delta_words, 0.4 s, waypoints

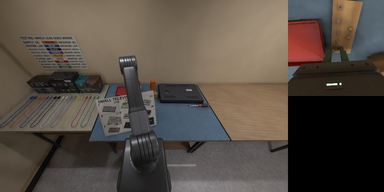R -96 730 808, 0 100 0, 100 0 4, 25. Base. Head 0 45. Camera 757, 0 71 71, 100 0 0

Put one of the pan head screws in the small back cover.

R up 2 tipaway 0 close 25 B500500500
